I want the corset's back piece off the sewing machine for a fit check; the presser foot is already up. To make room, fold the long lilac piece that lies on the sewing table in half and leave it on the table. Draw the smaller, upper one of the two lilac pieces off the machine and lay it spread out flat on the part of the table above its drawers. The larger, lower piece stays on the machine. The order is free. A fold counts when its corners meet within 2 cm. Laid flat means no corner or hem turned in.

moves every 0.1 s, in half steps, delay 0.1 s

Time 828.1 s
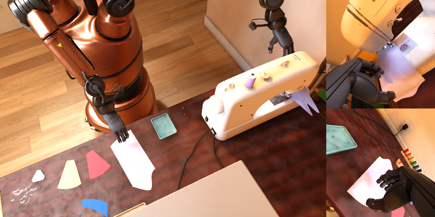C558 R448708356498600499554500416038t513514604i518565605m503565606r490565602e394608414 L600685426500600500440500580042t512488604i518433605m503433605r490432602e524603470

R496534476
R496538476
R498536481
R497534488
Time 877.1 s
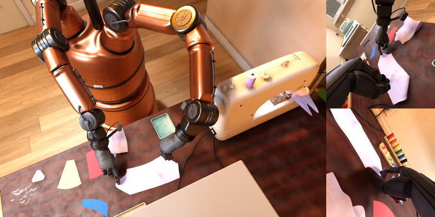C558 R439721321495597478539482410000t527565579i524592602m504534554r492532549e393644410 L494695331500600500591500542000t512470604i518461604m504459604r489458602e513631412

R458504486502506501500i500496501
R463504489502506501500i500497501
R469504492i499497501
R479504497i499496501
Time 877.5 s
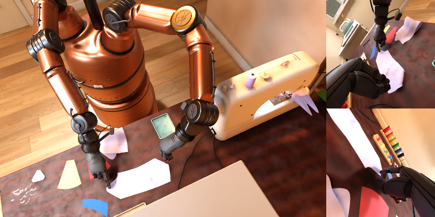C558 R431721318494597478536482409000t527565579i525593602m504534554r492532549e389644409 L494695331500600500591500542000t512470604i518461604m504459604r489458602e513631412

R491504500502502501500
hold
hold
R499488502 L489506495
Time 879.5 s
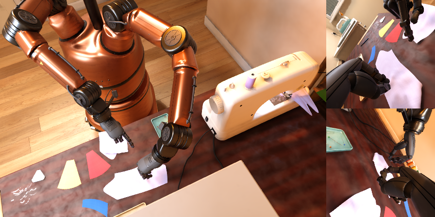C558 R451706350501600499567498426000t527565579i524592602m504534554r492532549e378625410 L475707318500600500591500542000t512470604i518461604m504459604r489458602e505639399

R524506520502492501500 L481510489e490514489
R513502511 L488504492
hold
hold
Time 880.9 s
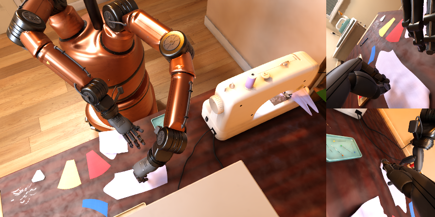C558 R455707353500600500571500429020t548585565i523617585m503618596r486602597e381626410 L472709316500600500591500542000t512470604i518461604m504459604r489458602e503643397

Rt499501499i500503497r500509491
Rm500502498r500503497 Lt501499500i500499500
Rt500500501i500501499 L501502503t500503500i500494501m500494501r500494501
Ri500501499 L502506505t500510501i500483502m500486501r500489501
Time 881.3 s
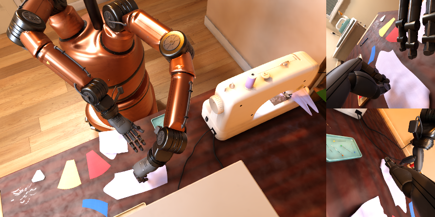C558 R455707353500600500571500429025t547587562i523621581m503628586r485621582e381626410 L472709316500600500591500542000t512470604i517461604m504459604r489458602e503643397

Ri500501498 L502510505t500514501i500476502m500483501r500481500
Ri500501498 L502510505m500482500
Ri500501498 L501508507t500508500i500487499r500491499
Ri500501499 L501508507r500494500
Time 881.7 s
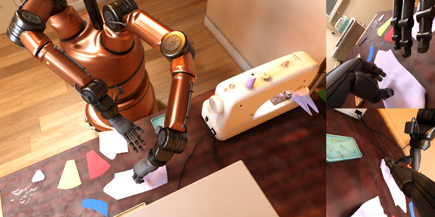C558 R455707353500600500571500429025t547587563i522620583m503629585r485621582e381626410 L472711318500600500591500542031t512483605i517439606m504440605r489440602e504643398

Ri500502498 L501508507
L501508507
Ri500502498 L502508505
L502510505
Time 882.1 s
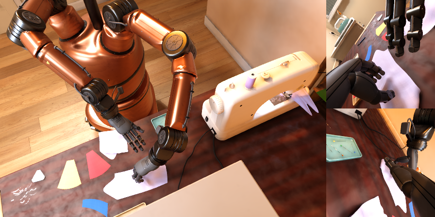C558 R455707353500600500571500429025t547587563i522621581m503629585r485621582e381626410 L472713319500600500591500542037t512486604i517436606m504436605r489436602e505644399

L502512505499500502500
L502514505
L500518504
L499522502
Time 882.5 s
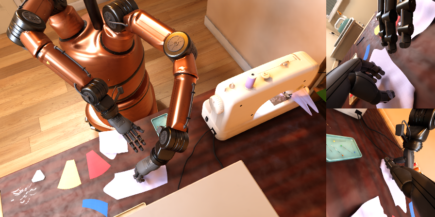C558 R455707353500600500571500429025t547587563i522621581m503629585r485621582e381626410 L473716320499600500591501542037t512486604i517436606m504436605r489436602e506646400

L500516500
hold
Lt500499500
hold
Lt500494500i500505500m500505500r500506500
Lt500495500
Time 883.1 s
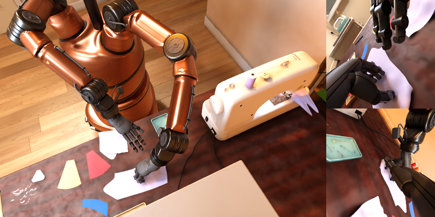C558 R455707354500600500571499429025t547587563i522621581m503629585r485621582e381626410 L473718320499600500591501542038t513486604i517436606m504436605r489436602e506647399

Li500506500r500506500
Lt500496500i500506500m500505500r500506500
Lt500496500i500506500r500506500
Lt500496500i500506500m500504500r500506500
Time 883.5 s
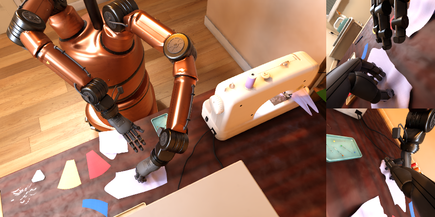C558 R455707354500600500571499429025t547587563i522621581m503629585r485621582e381626411 L473718320499600500591501542029t512483604i517441606m504441605r489443602e506647399

Lt500495500i500507500m500505500r500506500
Lt500495500i500507500r500506500
Lt500495500i500507499m500505500
Lt500495500m500505500
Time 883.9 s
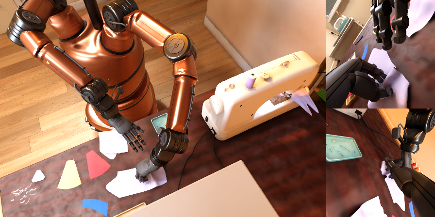C558 R455707353500600500571499429025t547587563i522621581m503629585r485621582e381626410 L472718320499600499591501542018t512478605i517448606m504447605r489450603e506647399

R500500500 Lt500495500m500505500
Lt500495500i500501500
Lt500494500
Lt500497499r500505500
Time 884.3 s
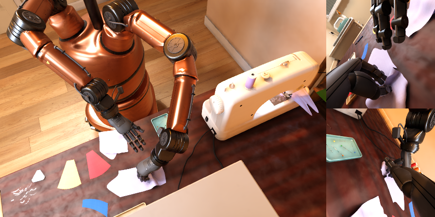C558 R455707354500600500571499429025t547587563i522621581m503629585r485621582e381626411 L473718320499600500591501542009t512474605i517453605m504453605r489453602e506647399

Lt501493498i500503499m500502499r500506500
Lt501489497i500506498m500504499
Lt501489497i500507498r500503499
hold
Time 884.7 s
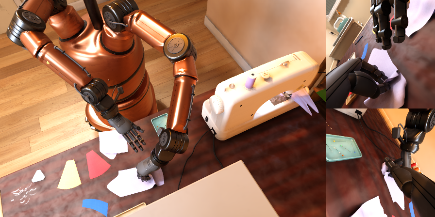C558 R455707353500600500571499429025t547587563i522621581m503629585r485621582e381626410 L473718320499600500591501542002t513469604i518455605m504454605r489458603e506647399

Lt501491497m500504499r500501500
Lr500501500
hold
Lt500493498i499503499m500502499r500501500
L500500500t500496499
L498486499t500497499i500502499
L496470498i500501500m500501500
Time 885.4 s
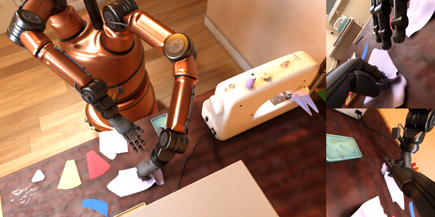C558 R455707353500600500571499429025t547587563i522621581m503629585r485621582e381626410 L473718320499600500591501542000t513468604i517456605m503455605r489460602e506647399

L494458499t500498500
L492456498t500499500
L495460497r500501500
L495466497
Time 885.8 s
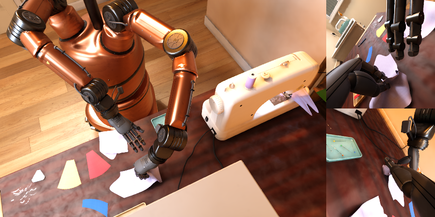C558 R455707353500600500571500429025t547587563i522621581m503629585r485621582e381626410 L472710320499600500591501542000t513468604i518456605m503456605r489460602e506643400

L496478500
hold
L502498501
Lt500499500
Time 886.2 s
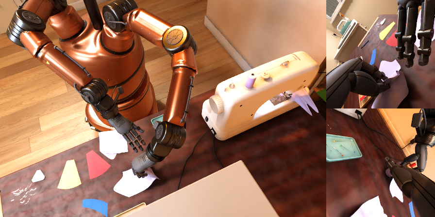C558 R455707353500600500571500429025t547587563i522621581m503629585r485621582e381626410 L471706319499600500591501542000t513468604i518456605m503456605r489461602e506640400

hold
hold
hold
Lr500501500
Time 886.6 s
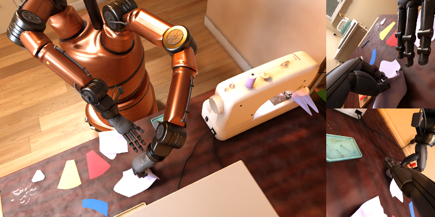C558 R455707353500600500571500429025t547587563i522621581m503629585r485621582e381626410 L471706319499600500591501542000t513468604i518456605m503456605r489461602e506640400

hold
hold
hold
R500498500500502500500 L500498500
R498496499496512498500 L504486502
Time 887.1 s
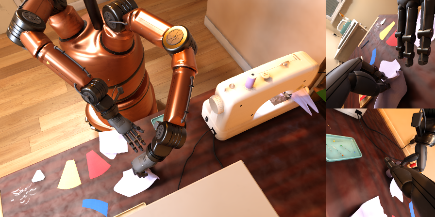C558 R455707353500600500571500429025t547587563i522621581m503629585r485621582e381626410 L471706319499600500591501542000t513468604i518456605m503456605r489462602e506640400

R496494498492522494500 L508472506
R496494498490526493500 L514466509
R495492497490526493500 L514466507
R494492495490528493500e545470531 L513468506
